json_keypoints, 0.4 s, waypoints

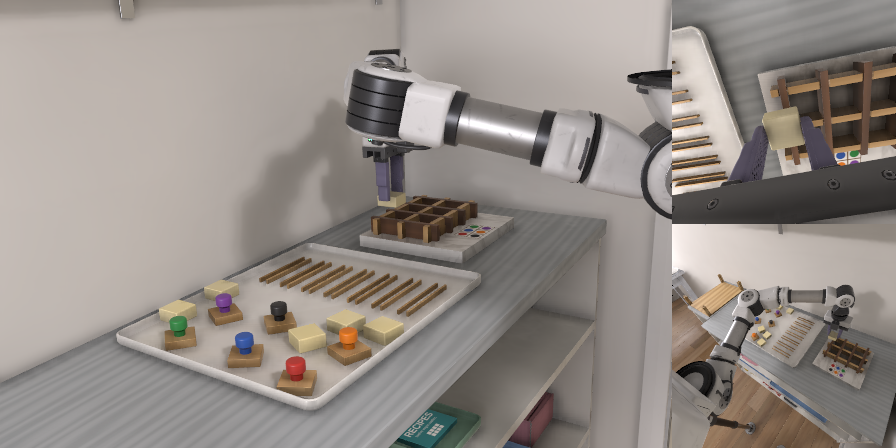R 745 -245 107, -1 0 -100, -4 -100 0, 38. Base. Camera 168 886 435, 50 -81 -29, -86 -51 -6
{"arm": {"points": [745.3, -245.3, 227.2, 745.8, -216.4, 107.2, 743.2, -274.3, 107.2]}, "base": [0.0, 0.0, 0.000]}

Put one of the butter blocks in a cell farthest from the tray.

{"arm": {"points": [738.3, -346.8, 227.1, 740.2, -319.0, 107.0, 735.9, -375.2, 107.2]}, "base": [-0.1, 0.0, 0.000]}
